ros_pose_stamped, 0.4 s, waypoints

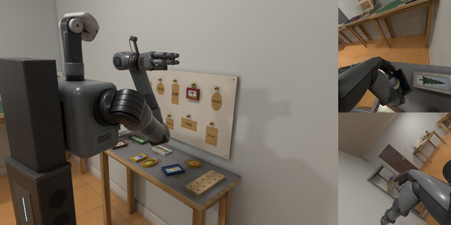R 289 -258 571, 62 -78 0, -78 -62 0, 96, tips 17 -10 123, 29 104 124, 6 104 124, -13 40 66. L 548 374 88, 28 -6 -96, 46 -87 19, 62, tips 16 -6 124, 27 -84 125, 6 -85 124, -14 -43 56. Base. Camera -431 -726 596, 80 54 -26, 56 -83 2
right_pose: {position: {x: 0.2889, y: -0.2583, z: 0.5707}, orientation: {x: 0.638, y: -0.307, z: 0.636, w: 0.306}}
right_gripper: {position: 0.0960}
right_thumb: {thumb_x: 0.0167, thumb_y: -0.0105, thumb_z: 0.1226}
right_index: {index_x: 0.0288, index_y: 0.1035, index_z: 0.1242}
right_middle: {middle_x: 0.0056, middle_y: 0.1044, middle_z: 0.1242}
right_ring: {ring_x: -0.0131, ring_y: 0.0402, ring_z: 0.0664}
left_pose: {position: {x: 0.5479, y: 0.3744, z: 0.0878}, orientation: {x: 0.958, y: 0.248, z: 0.129, w: 0.064}}
left_gripper: {position: 0.0624}
left_thumb: {thumb_x: 0.0165, thumb_y: -0.0060, thumb_z: 0.1237}
left_index: {index_x: 0.0270, index_y: -0.0844, index_z: 0.1245}
left_middle: {middle_x: 0.0056, middle_y: -0.0854, middle_z: 0.1243}
left_ring: {ring_x: -0.0136, ring_y: -0.0428, ring_z: 0.0561}
base: {forward: 0.0000, left: 0.0000, turn_left: 0.000}

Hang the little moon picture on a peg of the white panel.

right_pose: {position: {x: 0.2888, y: -0.2583, z: 0.5707}, orientation: {x: 0.638, y: -0.307, z: 0.636, w: 0.306}}
right_thumb: {thumb_x: 0.0168, thumb_y: -0.0107, thumb_z: 0.1231}
right_index: {index_x: 0.0285, index_y: 0.1036, index_z: 0.1242}
right_middle: {middle_x: 0.0056, middle_y: 0.1045, middle_z: 0.1241}
right_ring: {ring_x: -0.0131, ring_y: 0.0402, ring_z: 0.0665}
left_pose: {position: {x: 0.5517, y: 0.3403, z: 0.1019}, orientation: {x: 0.905, y: 0.369, z: 0.177, w: 0.118}}
left_gripper: {position: 0.0479}
left_thumb: {thumb_x: 0.0188, thumb_y: -0.0314, thumb_z: 0.1216}
left_index: {index_x: 0.0261, index_y: -0.0703, index_z: 0.1236}
left_middle: {middle_x: 0.0056, middle_y: -0.0732, middle_z: 0.1224}
left_ring: {ring_x: -0.0134, ring_y: -0.0432, ring_z: 0.0560}
